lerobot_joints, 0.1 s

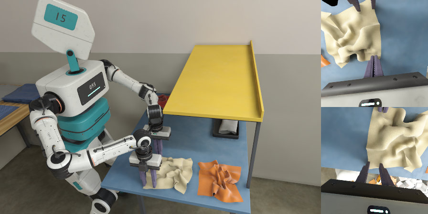R joints 72 38 -76 87 75 -91 -49, 515 -211 18, 1 0 -100, 99 11 1, 36. L joints 67 -2 -66 68 58 -103 -22, 493 -37 31, 0 0 -100, -99 -11 0, 2. Torso joints 306. Base. Camera 887 -815 841, -36 77 -52, 92 37 -9
{"right_j1.pos": 71.8, "right_j2.pos": 38.1, "right_j3.pos": -76.5, "right_j4.pos": 87.0, "right_j5.pos": 75.5, "right_j6.pos": -91.0, "right_j7.pos": -49.0, "right_grip.pos": 28, "left_j1.pos": 66.6, "left_j2.pos": -1.8, "left_j3.pos": -65.6, "left_j4.pos": 68.3, "left_j5.pos": 58.2, "left_j6.pos": -102.6, "left_j7.pos": -22.4, "left_grip.pos": 2, "t1.pos": 305.9, "forward.pos": 0.0, "left.pos": 0.0, "turn_left.pos": 0.0}

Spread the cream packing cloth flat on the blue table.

{"right_j1.pos": 71.0, "right_j2.pos": 37.9, "right_j3.pos": -76.8, "right_j4.pos": 86.5, "right_j5.pos": 74.9, "right_j6.pos": -90.1, "right_j7.pos": -49.3, "right_grip.pos": 28, "left_j1.pos": 66.6, "left_j2.pos": -1.9, "left_j3.pos": -65.6, "left_j4.pos": 68.1, "left_j5.pos": 58.2, "left_j6.pos": -102.6, "left_j7.pos": -22.5, "left_grip.pos": 3, "t1.pos": 305.8, "forward.pos": 0.0, "left.pos": 0.0, "turn_left.pos": 0.0}
